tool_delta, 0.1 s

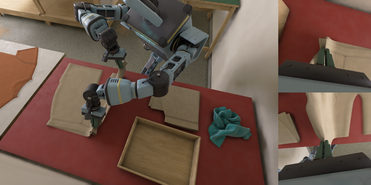R -115 668 604, 20 98 -6, -94 21 26, 4. L -243 757 260, -12 89 -44, -96 1 28, 5. Base. Camera 833, 0 85 53, 100 0 0

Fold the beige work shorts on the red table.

R500515481504500500496 L503506494500500500495
